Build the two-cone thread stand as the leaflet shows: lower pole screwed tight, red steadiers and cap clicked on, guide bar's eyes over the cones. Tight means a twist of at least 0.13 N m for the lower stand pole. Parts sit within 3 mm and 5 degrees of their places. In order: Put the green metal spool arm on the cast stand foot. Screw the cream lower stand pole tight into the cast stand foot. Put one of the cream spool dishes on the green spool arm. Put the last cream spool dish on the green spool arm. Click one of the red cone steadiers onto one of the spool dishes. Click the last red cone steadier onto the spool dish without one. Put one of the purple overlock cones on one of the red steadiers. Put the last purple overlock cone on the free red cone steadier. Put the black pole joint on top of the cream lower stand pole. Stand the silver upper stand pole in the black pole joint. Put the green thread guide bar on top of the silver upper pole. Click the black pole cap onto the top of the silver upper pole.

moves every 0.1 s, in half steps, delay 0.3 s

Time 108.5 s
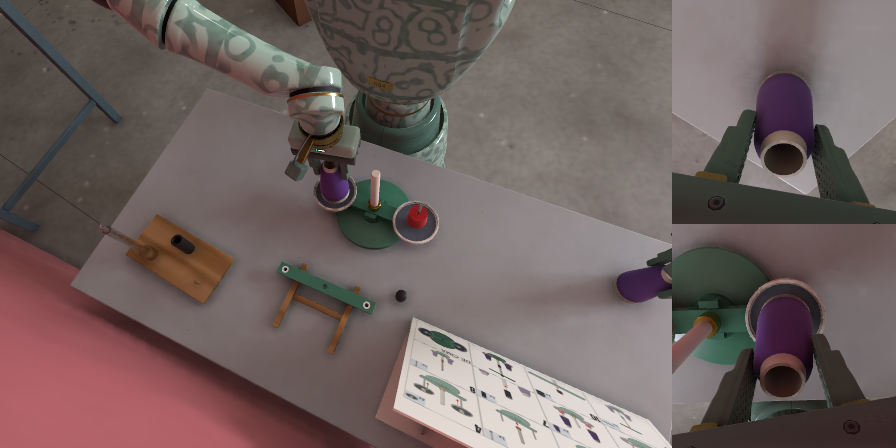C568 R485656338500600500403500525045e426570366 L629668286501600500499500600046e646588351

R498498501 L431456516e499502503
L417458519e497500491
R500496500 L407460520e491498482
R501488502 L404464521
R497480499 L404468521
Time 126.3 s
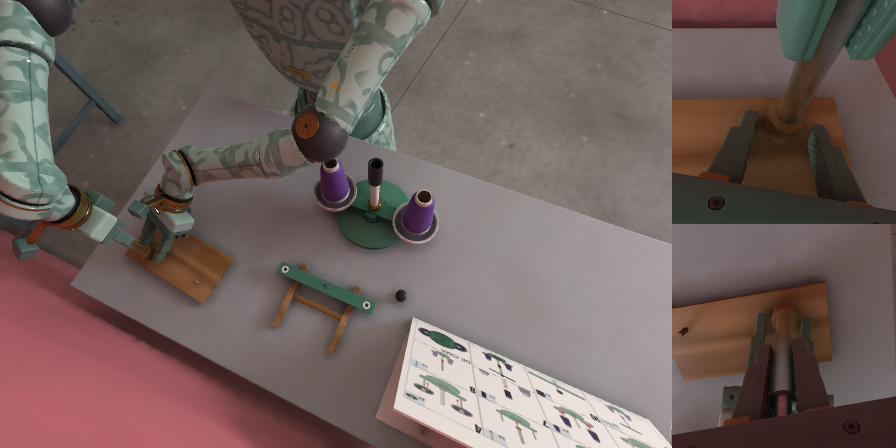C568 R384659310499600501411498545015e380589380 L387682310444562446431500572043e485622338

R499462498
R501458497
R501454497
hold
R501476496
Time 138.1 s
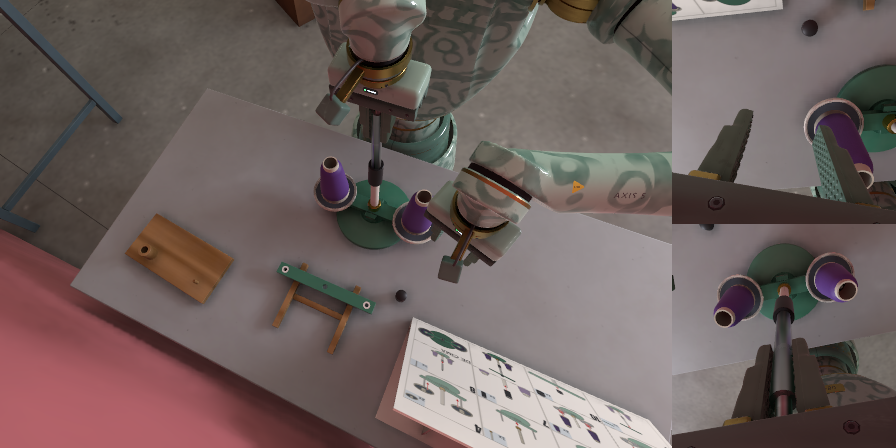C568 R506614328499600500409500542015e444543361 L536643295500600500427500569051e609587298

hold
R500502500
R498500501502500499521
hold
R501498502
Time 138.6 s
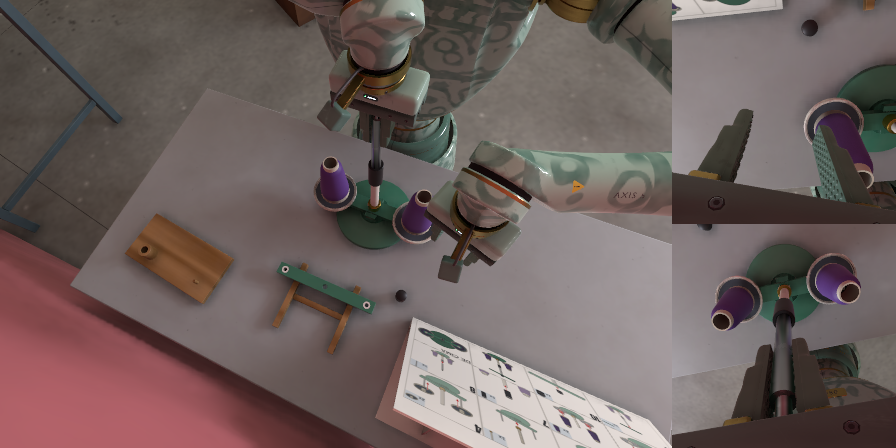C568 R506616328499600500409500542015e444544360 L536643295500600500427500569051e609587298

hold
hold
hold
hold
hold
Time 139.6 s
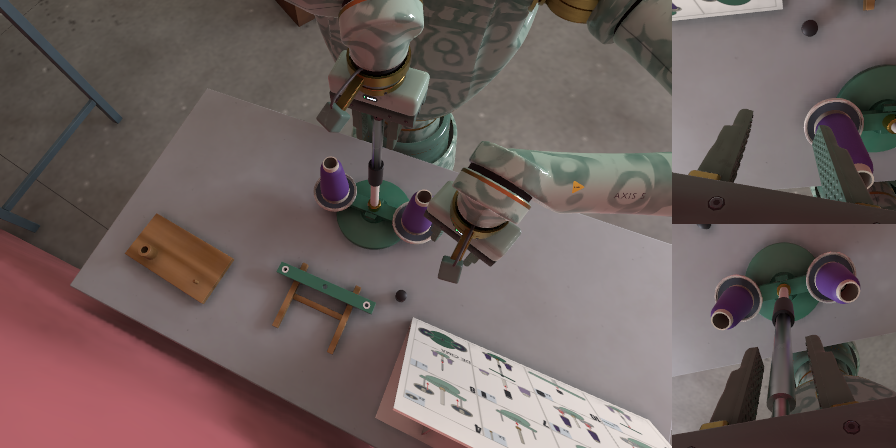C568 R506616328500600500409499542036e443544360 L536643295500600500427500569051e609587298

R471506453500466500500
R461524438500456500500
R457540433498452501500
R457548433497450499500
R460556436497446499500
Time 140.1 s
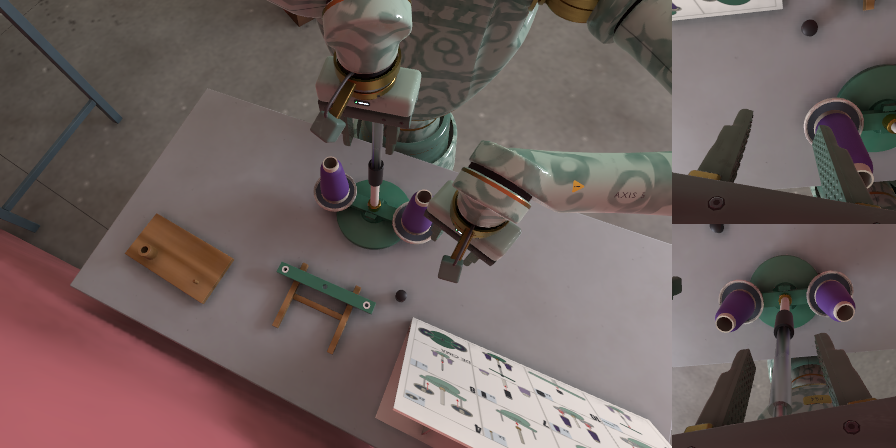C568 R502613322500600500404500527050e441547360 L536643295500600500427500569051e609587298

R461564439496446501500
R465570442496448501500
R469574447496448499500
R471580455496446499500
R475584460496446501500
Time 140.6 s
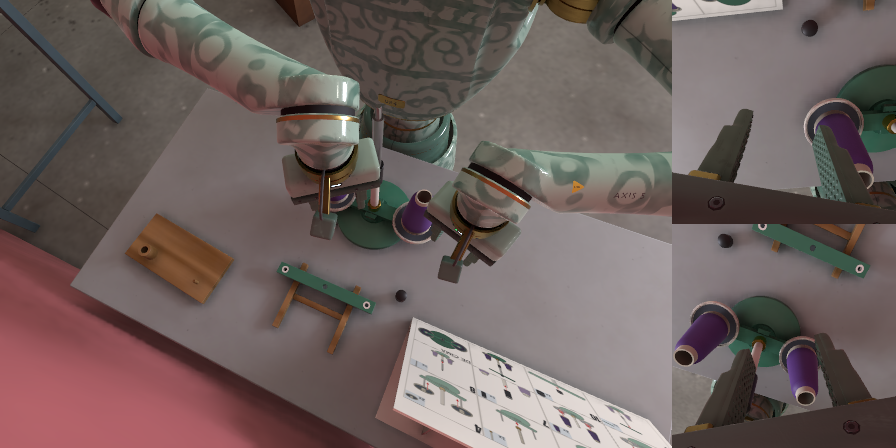C568 R490627304500600501403501477050e436567353 L536643295500600500427500569051e609587298

R479588465496448501500
R484590472496448499500
R489588481496450499500
R493580487496454501500
R500564494498464501500
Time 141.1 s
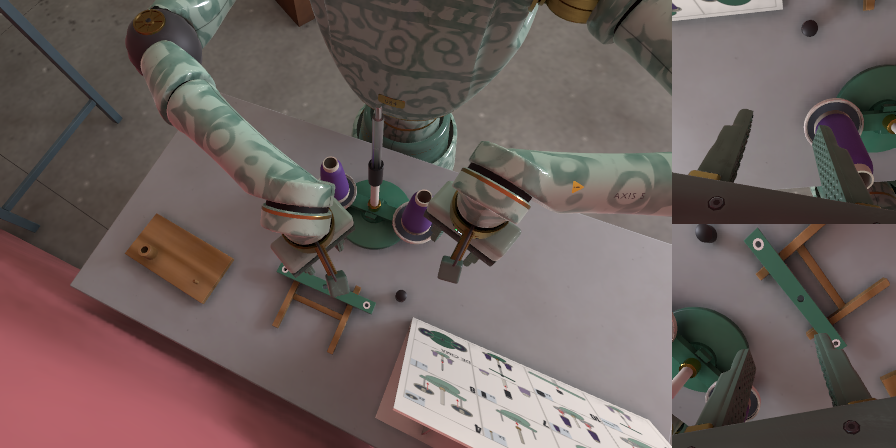C568 R482649292500600501426501433050e438589349 L536643295500600500427500569051e609587298

R501548497498474501500
R500524500498486501500
R502506499
hold
hold
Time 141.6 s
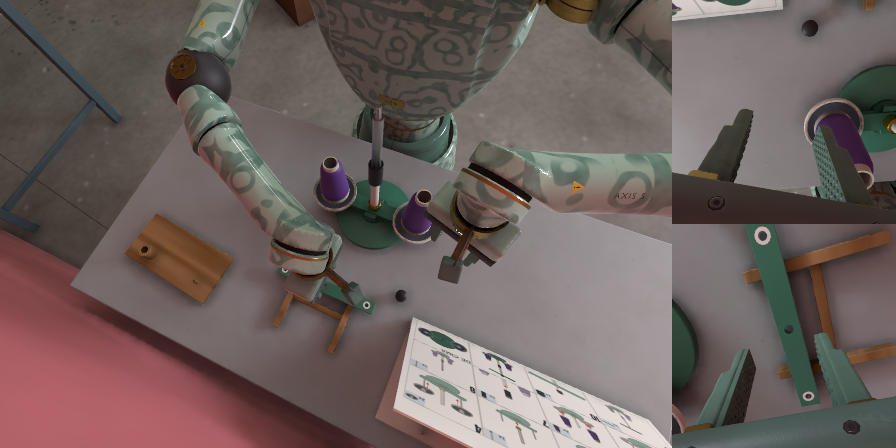C568 R480668289500600501455501411050e442604350 L536643295500600500427500569051e609587298

R498512501
R494528500497500499500
R494544500
R496550499
R500542500
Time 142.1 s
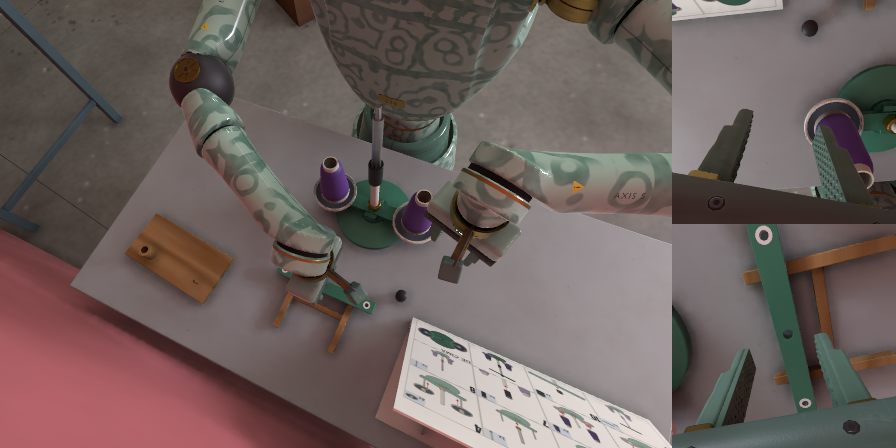C568 R480671289500600501458501409050e443605350 L536643295500600500427500569051e609587298

R500528500
R498514501
hold
hold
R501498502500498500460
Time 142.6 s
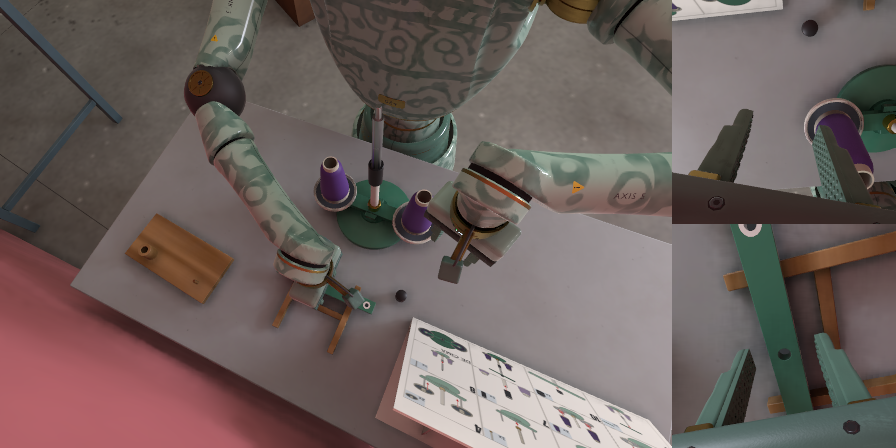C568 R479682289500600500459500409050e445611351 L536643295500600500427500569051e609587298

R501498502500500500460
R500498500500500500462
hold
hold
hold
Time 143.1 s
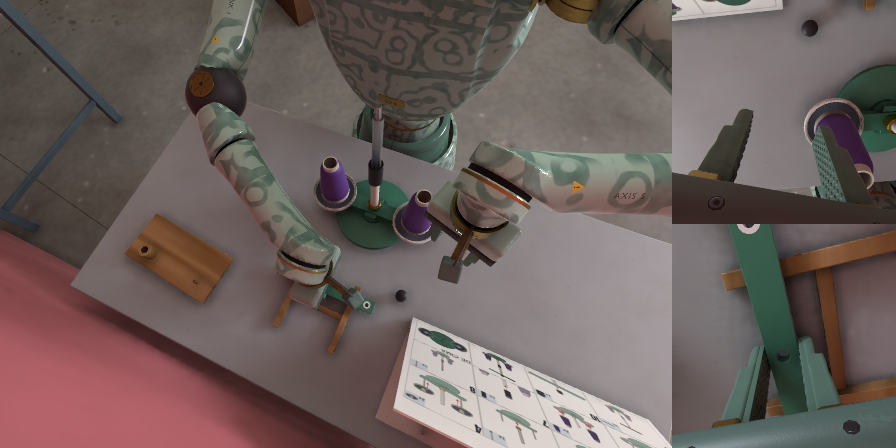C568 R479683289500600500459500409025e445612351 L536643295500600500427500569051e609587298

R500494500 L500494500
R500478500498500501500e507494508 L501480502e499472504
R500460500e516486515 L501462502e500448511
R501448502e523478517 L501448504e500440513
R499446503e522476515 L501446504e500442511
R498454501e522474515 L498452501e498446511
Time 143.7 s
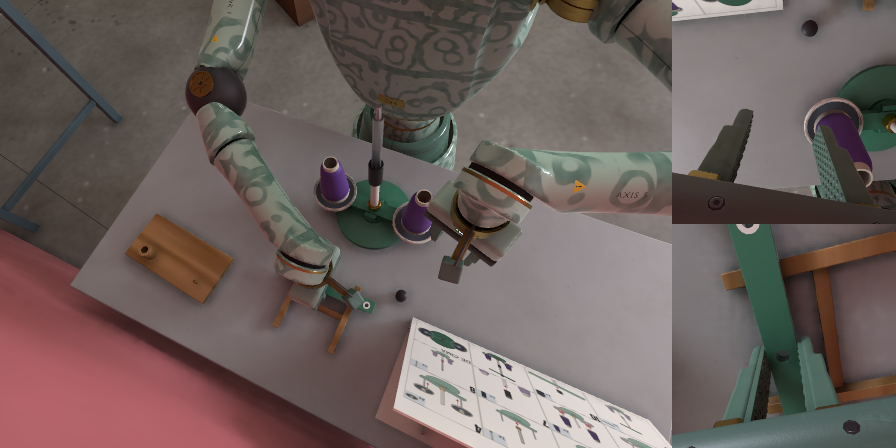C568 R479682289500600500459500409023e446611352 L536642295500600500427500569051e609584298

R500462500e526474514 L498460501e497450510
R500466500e530476513 L500464500e499456509
R500476500e534476513 L502474499e499462509
R501492502500502500500e529492509 Le498478505
Re512504504 L500500500
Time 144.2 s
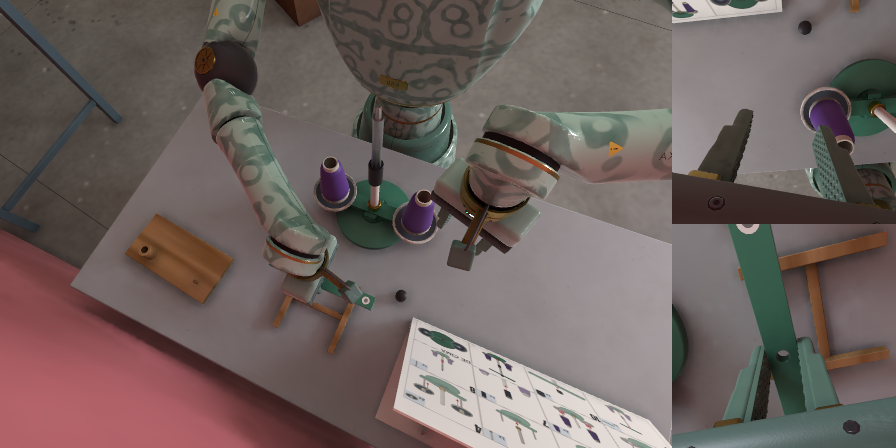C568 R479668289500600500459500409023e452604356 L536628295500600500427500569051e608569301

hold
hold
hold
L488508515500514500500
L471522527500528500503
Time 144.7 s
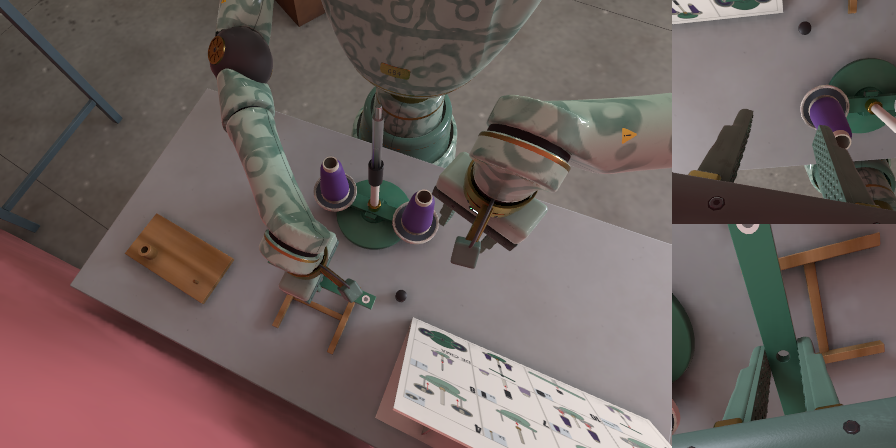C568 R479666289501600500459500409023e458602358 L536625295500600500427500569051e608564302

L449532537500540500500
L436540540500552500500
L426550526500560500500
R500498500 L424558506498562501500
L444572480498564501500
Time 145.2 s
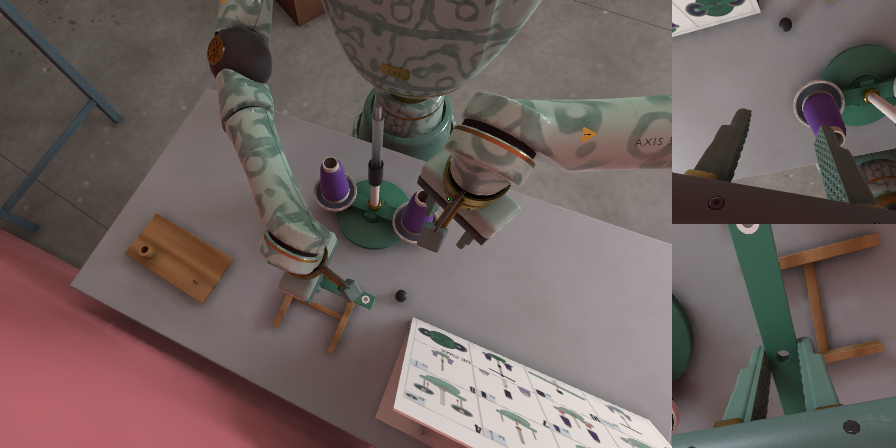C568 R479665289500600500459500409023e458602358 L532629298500600500438500579054e602567300

L470584458501564502500
L492590448499564503500
R499496503 L505592447496562501500
R490488514 L512590451498562501500
R480478526 L516584456499558503500
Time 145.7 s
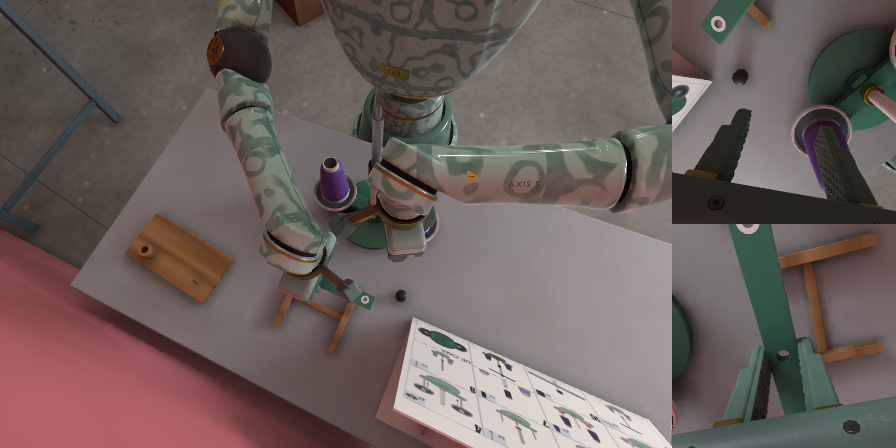C568 R479665289501600500459500409023e458602358 L514646300501600501492499600054e585582299

R478458540 L515568465497546503500
R481436549 L513548476496534501500
R489422553503500501500 L508524487498518501500
R497414552
R507410549 L504500499
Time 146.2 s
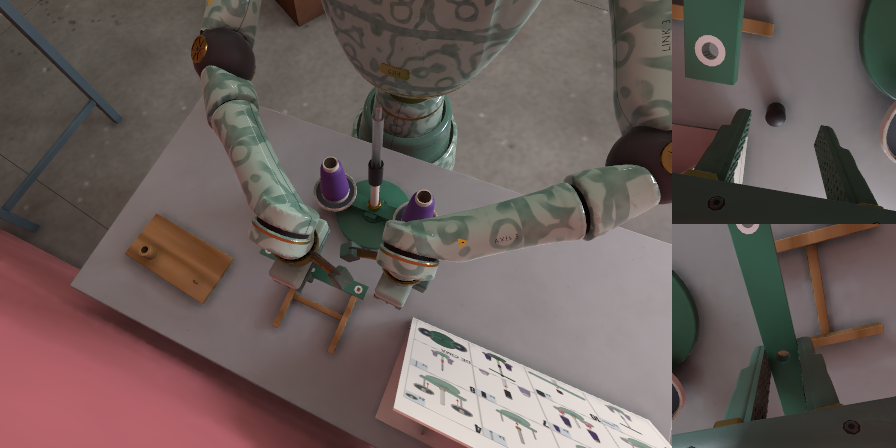C568 R476660294500600499459499409023e448604362 L516672286500600501550499586054e584597304

R512408547
R516408545
R522408543
R525408540
R529408539
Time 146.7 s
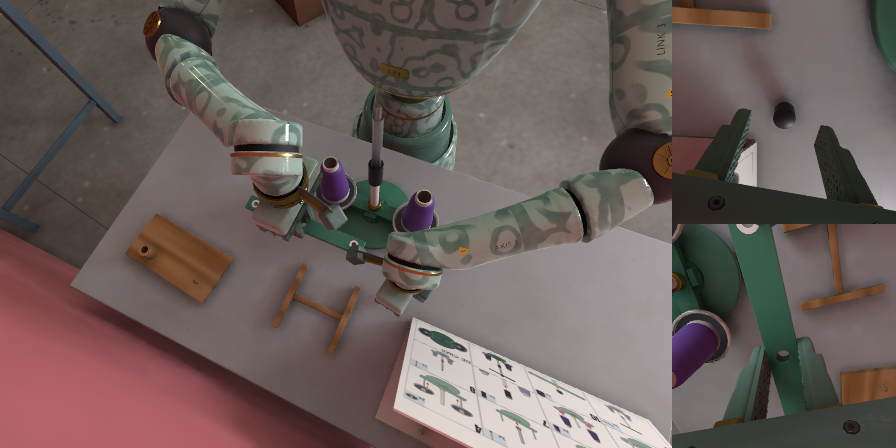C568 R476637307500600499459499409023e434596365 L518675285500600500557500582054e584599304

R532408537
R536410536e504424488
R541412532
R547414530503500501500
R557420524
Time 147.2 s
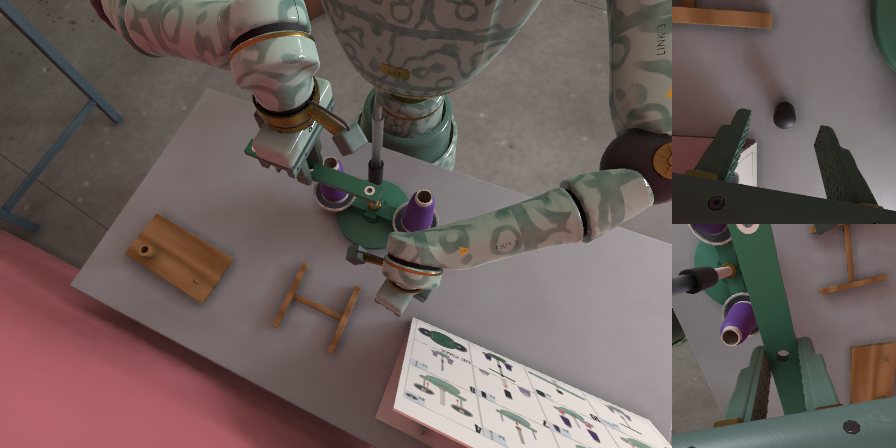C568 R483613317500600499458499409023e428575363 L518675285500600500557500582054e584599304

R565430517
R571464502e557470475
R570498488
R553518481
R531524485
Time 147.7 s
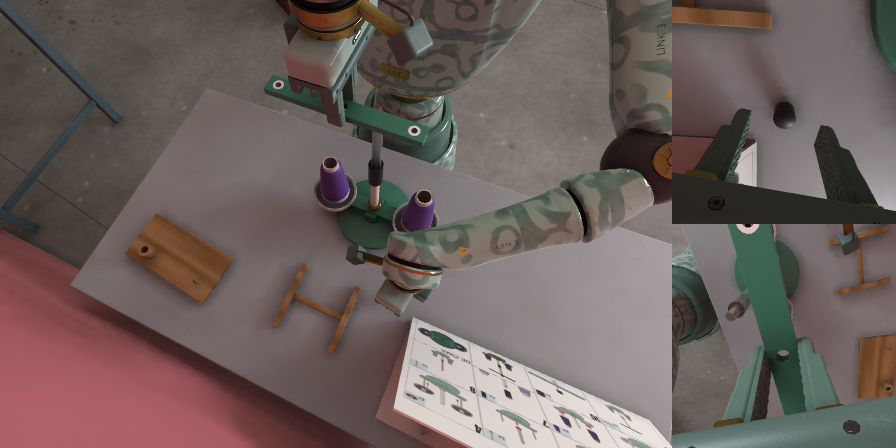C568 R495592323499600500458499409023e436554359 L518675285500600500557500582054e584599304

R513518493499500498500
hold
hold
hold
R495500521 L504510499
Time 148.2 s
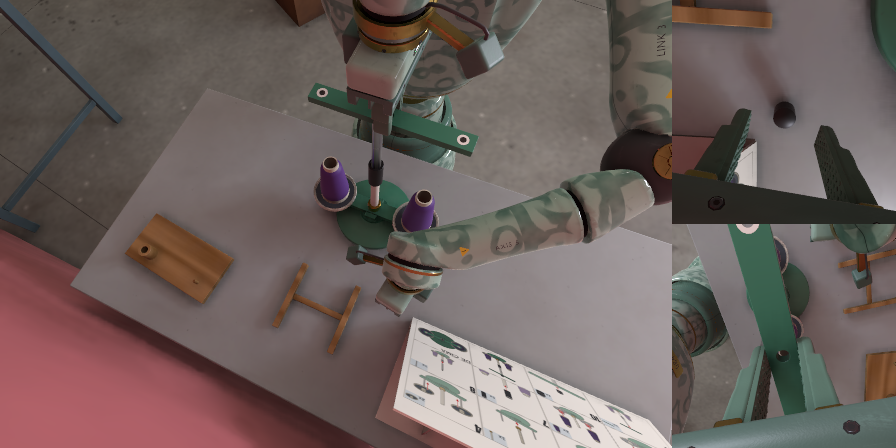C568 R508594320500600500458500409023e447556353 L518675285500600500557500582054e584599304

R488502538500502500500 L508524497
R487506541 L508536499
R489510534 L506540500
R494512519 L504534501
R498512507 L502524499498500501460
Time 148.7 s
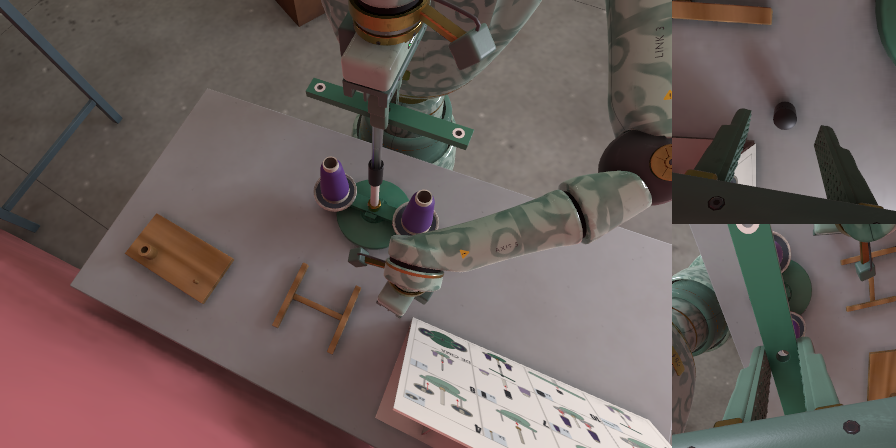C568 R508594323500600499457499409023e444556355 L518677284500600500557500582054e584600305

R501514502 L500512500498500501460
R503514501 L500502500500500500460
L500498500500500500479
R500502500
hold
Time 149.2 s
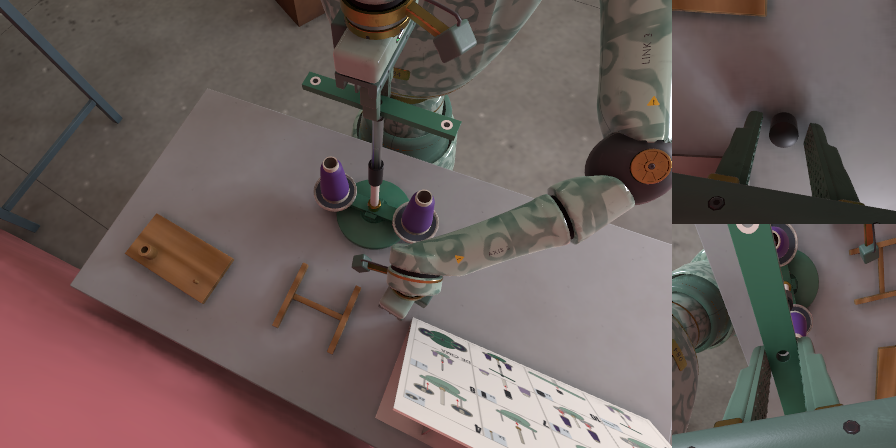C568 R506597328500600500457500410023e440558356 L519686284500600500557500582036e583604307

hold
hold
L501500502
R501498502
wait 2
R500510500
R500520500
R501520502500502500500e499524498
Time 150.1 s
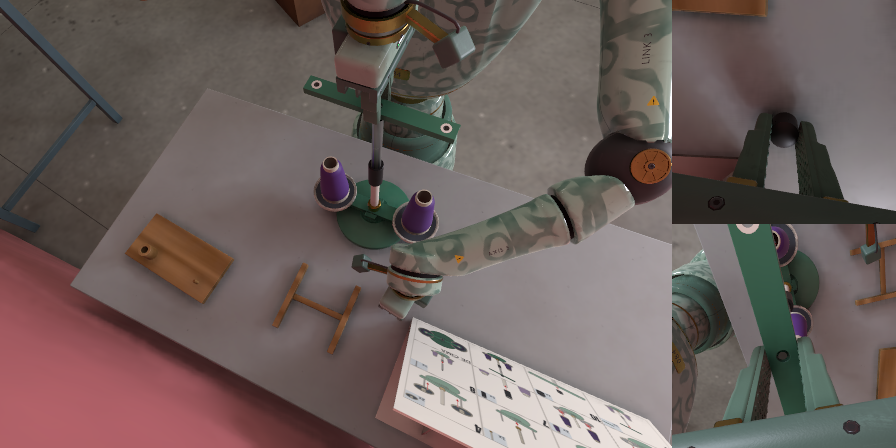C568 R506599328500600500457500410023e440559356 L519686284500600500557500582021e583604307

R501514502
R501508502
hold
hold
R498502501
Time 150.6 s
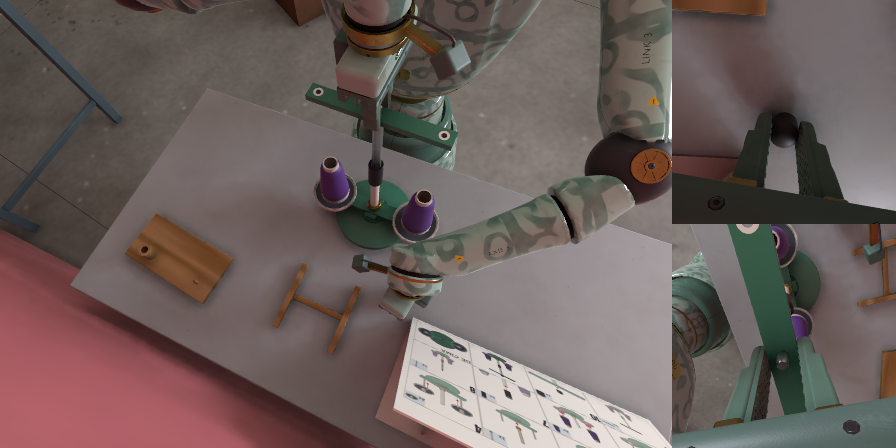C568 R506603328500600500456500410023e440563355 L520686284500600500557500582021e583604307

R498500501501500502521
hold
R501498502
hold
hold
hold
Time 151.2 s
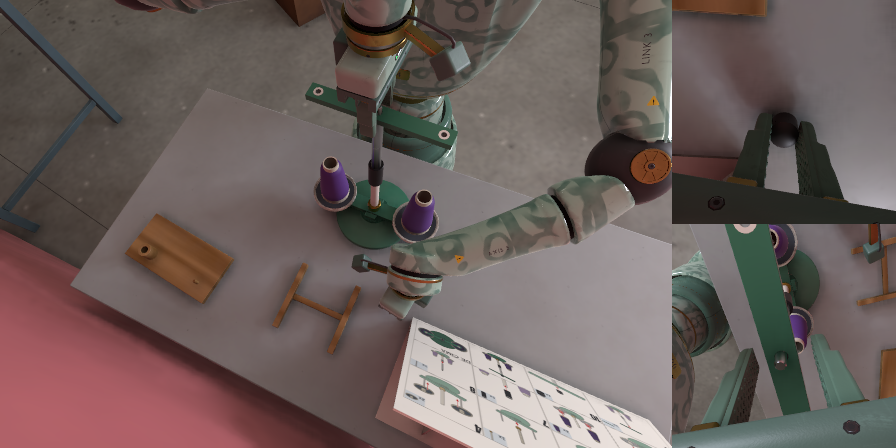C568 R506603328499600500456500410044e440563355 L519686284500600500557500582021e583604307

L498496501
L499480503
L499458504
R501488502 L499436509
R498478501 L496420514
R486476490 L496408518
